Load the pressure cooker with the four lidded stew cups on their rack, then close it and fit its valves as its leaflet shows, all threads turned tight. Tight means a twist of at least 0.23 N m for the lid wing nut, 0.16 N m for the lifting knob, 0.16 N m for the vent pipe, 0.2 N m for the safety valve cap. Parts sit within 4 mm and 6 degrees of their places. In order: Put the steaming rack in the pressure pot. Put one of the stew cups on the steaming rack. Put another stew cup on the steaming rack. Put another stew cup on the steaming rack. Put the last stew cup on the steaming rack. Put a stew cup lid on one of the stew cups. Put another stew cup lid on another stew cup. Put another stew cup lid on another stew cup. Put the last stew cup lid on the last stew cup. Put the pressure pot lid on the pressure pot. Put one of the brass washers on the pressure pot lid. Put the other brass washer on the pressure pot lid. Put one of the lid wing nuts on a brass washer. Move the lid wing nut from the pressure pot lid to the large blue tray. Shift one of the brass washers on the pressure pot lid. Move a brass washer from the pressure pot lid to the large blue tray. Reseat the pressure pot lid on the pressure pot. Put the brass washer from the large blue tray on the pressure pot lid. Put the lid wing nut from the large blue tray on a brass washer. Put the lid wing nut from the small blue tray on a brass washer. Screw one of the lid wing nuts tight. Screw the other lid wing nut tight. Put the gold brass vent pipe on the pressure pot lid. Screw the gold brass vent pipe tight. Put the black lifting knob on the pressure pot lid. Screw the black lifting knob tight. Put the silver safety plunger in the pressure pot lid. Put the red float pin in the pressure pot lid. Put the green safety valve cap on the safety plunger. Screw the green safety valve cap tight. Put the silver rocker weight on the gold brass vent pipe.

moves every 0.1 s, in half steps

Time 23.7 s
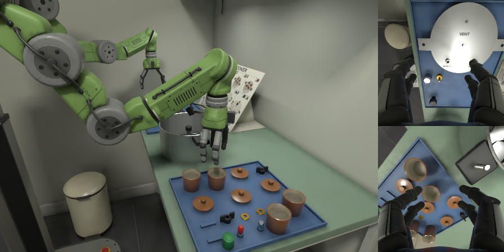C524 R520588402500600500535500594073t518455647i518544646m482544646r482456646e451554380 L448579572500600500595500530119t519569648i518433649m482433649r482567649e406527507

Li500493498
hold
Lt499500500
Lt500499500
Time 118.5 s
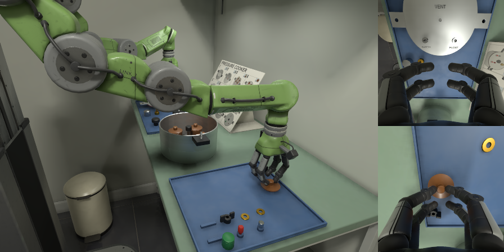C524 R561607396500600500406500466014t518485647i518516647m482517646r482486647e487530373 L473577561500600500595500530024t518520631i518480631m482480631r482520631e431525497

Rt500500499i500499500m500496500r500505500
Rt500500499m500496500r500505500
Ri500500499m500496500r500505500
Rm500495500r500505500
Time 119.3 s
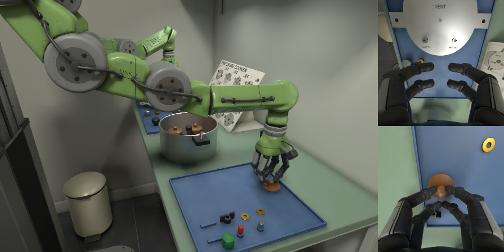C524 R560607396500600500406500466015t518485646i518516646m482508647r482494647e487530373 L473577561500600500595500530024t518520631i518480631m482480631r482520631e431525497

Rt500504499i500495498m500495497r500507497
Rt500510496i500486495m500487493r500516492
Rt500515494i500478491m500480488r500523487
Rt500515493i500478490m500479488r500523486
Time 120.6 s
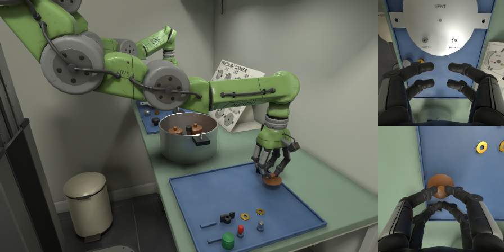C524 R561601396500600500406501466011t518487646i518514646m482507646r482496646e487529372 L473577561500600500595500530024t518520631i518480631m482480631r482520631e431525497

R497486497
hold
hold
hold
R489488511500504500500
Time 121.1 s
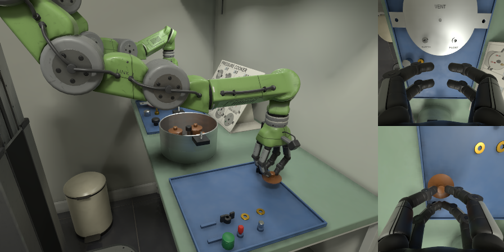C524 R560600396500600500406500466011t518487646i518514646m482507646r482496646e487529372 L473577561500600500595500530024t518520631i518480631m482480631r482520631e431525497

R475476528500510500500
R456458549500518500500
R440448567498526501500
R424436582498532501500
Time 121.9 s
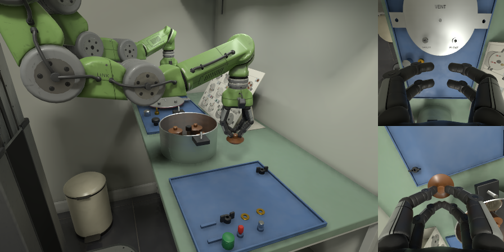C524 R535579423501600500400501502011t518487646i518514646m482507646r482496646e471530382 L473577561500600500595500530024t518520631i518480631m482480631r482520631e431525497

R387464577501540502500
R381484573499540503500
R377500568499540503500
R381514557501538502500
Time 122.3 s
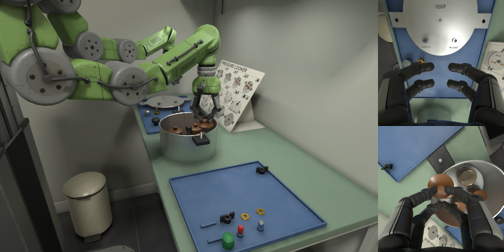C524 R512575439501600499405501530011t518487646i518514646m482507646r482496646e459532386 L473577561500600500595500530024t518520631i518480631m482480631r482520631e431525497

R397520544501534502500
R430526525501522502500
R463528511501510502500
R486522502
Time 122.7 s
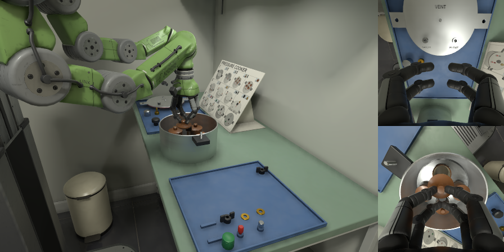C524 R498579446501600499411501545011t518487646i518514646m482507646r482496646e453538386 L473577561500600500595500530024t518520631i518480631m482480631r482520631e431525497

R496510500501500502500
hold
hold
hold
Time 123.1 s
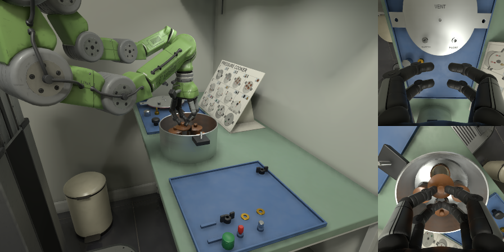C524 R497582447500600499411500546011t518487646i518514646m482507646r482496646e452538386 L473577561500600500595500530024t518520631i518480631m482480631r482520631e431525497

hold
hold
R498510494
R495522489
R493530483
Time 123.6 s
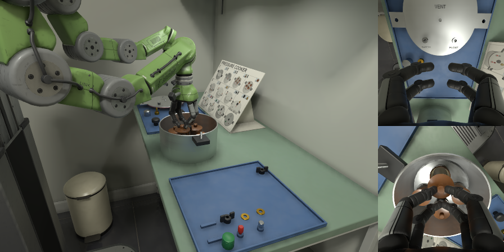C524 R496584446500600499411500546011t518487646i518514646m482507646r482496646e452540385 L473577561500600500595500530024t518520631i518480631m482480631r482520631e431525497

R492528482
R492526482
R493530483
R497520493
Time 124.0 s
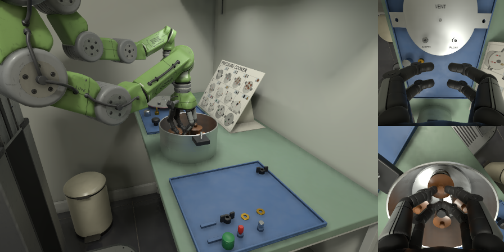C524 R495591443500600499411500546011t518487646i518514646m482507646r482497646e450543382 L473577561500600500595500530024t518520631i518480631m482480631r482520631e431525497

R498512496
R499508498
R498510496
R498510496
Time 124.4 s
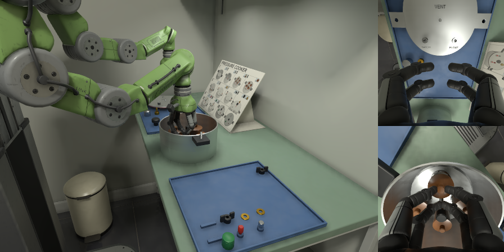C524 R495593443500600499411500546011t518487646i518514646m482507646r482497646e450544382 L473577561500600500595500530024t518520631i518480631m482480631r482520631e431525497

R498508496
R499504498
hold
hold
Rt500511495i500484494m500483492r500517491 L498496496
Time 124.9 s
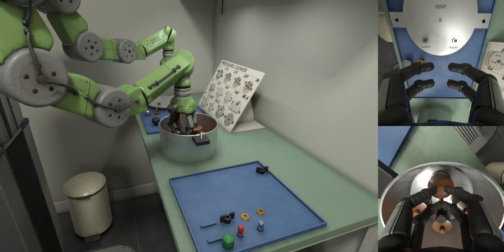C524 R495593443500600500411500546011t518487646i518514645m482507646r482497646e450545382 L473577561500600500595500530024t518520631i518480631m482480631r482520631e431525497

R498502496t500504498i500494498m500494497r500506497 L500494496
Rt500499500i500501500m500501500r500499500 L500500496
R498500496t500499500m500501500r500499500 L500510496
Rt500499500i500502500m500501500r500499500
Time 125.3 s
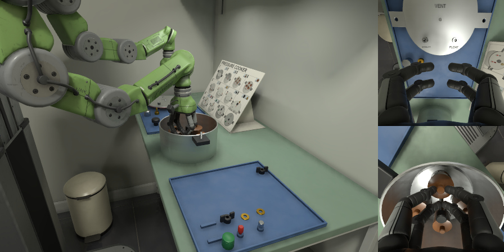C524 R495593443500600499411500546014t518485646i518515646m482509646r482494647e450545382 L473577560500600500595500530024t518520631i518480631m482480631r482520631e431525497

Rt500498500i500502500m500502500r500498500 L498502496
R498496496t500494500i500506501m500507500r500493500 L498498496
R498490496t500493500i500509501m500510500r500487500
R499474498t500496500i500507501m500509500r500488500
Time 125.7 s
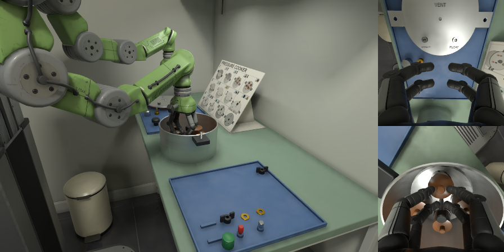C524 R495593443500600499411500546025t518480646i518520646m482514646r482488647e450544382 L473578560500600500595500530024t518520631i518480631m482480631r482520631e431526496

R500458496t500501500i500502500
R504440489t500502500i500498500
R512430473i500497500
R529432442r500499500
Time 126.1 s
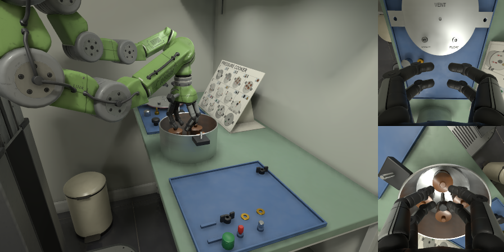C524 R496582441501600500411501546025t518480646i518521646m482520646r482481647e450540381 L473578560500600500595500530024t518520631i518480631m482480631r482520631e431526496

R547442410
R561456389
R566470380
R568486375498498501500
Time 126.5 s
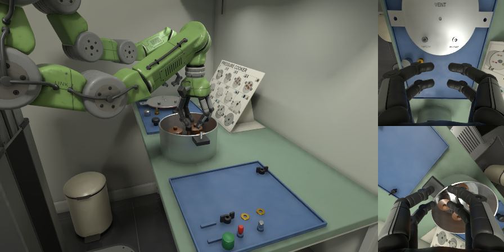C524 R507572420500600501411500546024t518480646i518520646m482520646r482480647e451535373 L473578560500600500595500530024t518520631i518480631m482480631r482520631e431526496

R569496372
R569506372
R570512374
R568518375498498501500
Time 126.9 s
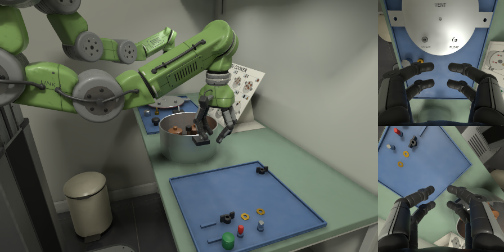C524 R521573395500600501411500545024t518480646i518520646m482520646r482480647e454533365 L473578560500600500595500530024t518520631i518480631m482480631r482520631e431526497

R568520375
R563522384
R554520398
R539516423
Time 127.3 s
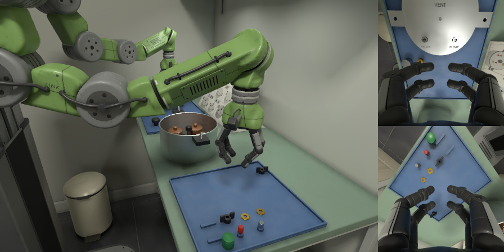C524 R533577372499600501410499544024t518480646i518520646m482520646r482480647e460534360 L473578560500600500595500530024t518520631i518480631m482480631r482520631e431526497

R524510449
R511504474
hold
R499500498499500498500
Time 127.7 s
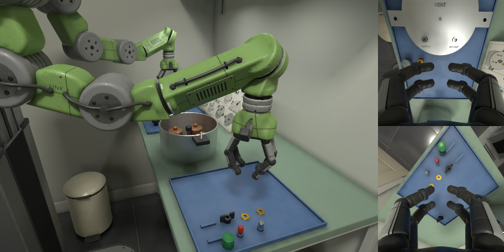C524 R537578366499600500410499544024t518480646i518520646m482520646r482480647e462534358 L473578560500600500595500530024t518520631i518480631m482480631r482520631e431526497

hold
hold
R498500496
hold
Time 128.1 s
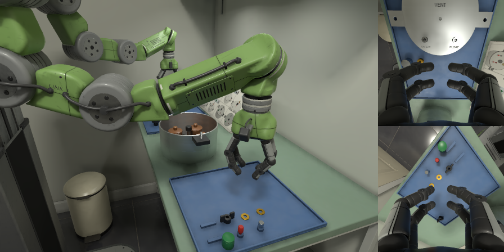C524 R537578366500600500410500544024t518480646i518520646m482520646r482480647e462534358 L473578560500600500595500530024t518520631i518480631m482480631r482520631e431526497

hold
R497500497
L501498497
R499500498
hold
